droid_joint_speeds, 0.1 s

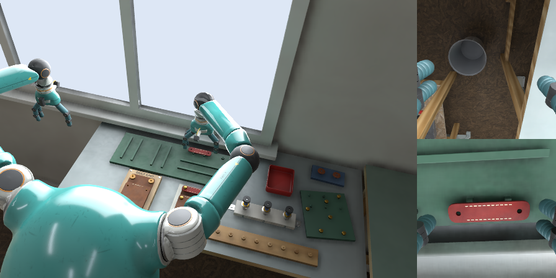R joints 105 47 -69 69 86 -90 -45, 626 -156 50, -1 -1 -100, 0 100 -1, 105, tips 0 -62 146, 12 61 147, -12 60 146. L joints 126 91 -100 93 -74 81 -65, 527 405 130, 0 1 -100, -1 -100 -1, 106, tips 0 62 145, 12 -61 147, -12 -61 147. Torso joints 370. Base. Camera -398 -359 1158, 69 12 -71, 23 -97 7

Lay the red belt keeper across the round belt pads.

[-0.10, -0.02, -0.01, 0.02, -0.06, 0.09, 0.02, 0.16, 0.000, 0.000, 0.000, 0.000, 0.000, 0.000, 0.000, 0.000, 0.000, 0.00, 0.00, 0.00, 0.00, 0.00, 0.00, 0.00, 0.16, 0.000, 0.000, 0.000, 0.000, 0.000, 0.000, 0.000, 0.000, 0.000, 0.000, 0.000, 0.000, 0.00]
